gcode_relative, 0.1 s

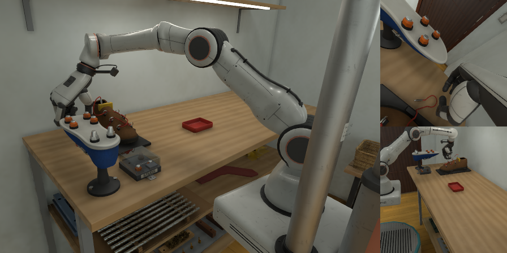R 675 415 79, 16 -11 -98, -22 96 -15, 4, tips 24 48 155, 25 86 157, 9 62 105, -14 57 94, -31 55 85. Base. Camera -253 597 445, 75 -55 -37, -58 -82 4

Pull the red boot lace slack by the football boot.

G91 G1 X0.3 Y1.1 Z-6.3 A0.9 B1.9 C0.7 S4.2
